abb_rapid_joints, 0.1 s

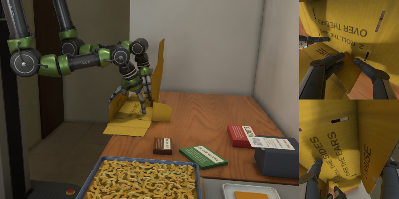R joints -16 2 99 5 -71 -149, 483 -41 37, -21 36 -91, -96 11 26, 126, tips 0 -75 145, 12 74 147, -12 75 146. L joints -10 8 94 -9 -90 -73, 563 84 49, 26 -55 -80, 3 83 -56, 21, tips 0 19 145, 12 -19 146, -12 -19 147. Torso joints 641. Base. Camera 690 -1322 419, -9 96 -26, 99 10 3
T_ROB_R: MoveAbsJ [-15.5,2.2,98.9,4.7,-71.2,-148.7], vmax, fine, tool0;
T_ROB_R: g_MoveTo 126.1;
T_ROB_R: Set_thumb [0.0,-75.3,145.2];
T_ROB_R: Set_index [11.5,73.7,146.8];
T_ROB_R: Set_middle [-11.5,74.6,146.5];
T_ROB_L: MoveAbsJ [-9.8,7.5,93.8,-8.5,-90.0,-73.3], vmax, fine, tool0;
T_ROB_L: g_MoveTo 21.1;
T_ROB_L: Set_thumb [0.0,19.4,145.5];
T_ROB_L: Set_index [11.5,-18.8,146.4];
T_ROB_L: Set_middle [-11.5,-18.9,146.7];
Set_torso [641.3];
Set_base [0.0,0.0,0.0];

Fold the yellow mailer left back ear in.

T_ROB_R: MoveAbsJ [-15.2,2.9,96.4,6.0,-72.4,-149.0], vmax, fine, tool0;
T_ROB_R: g_MoveTo 117.3;
T_ROB_R: Set_thumb [0.0,-61.0,149.7];
T_ROB_R: Set_index [11.5,70.3,148.0];
T_ROB_R: Set_middle [-11.5,74.3,146.7];
T_ROB_L: MoveAbsJ [-9.0,6.6,95.0,-7.5,-91.4,-75.2], vmax, fine, tool0;
T_ROB_L: g_MoveTo 22.1;
T_ROB_L: Set_thumb [0.0,19.6,145.6];
T_ROB_L: Set_index [11.5,-18.2,146.5];
T_ROB_L: Set_middle [-11.5,-19.5,147.1];
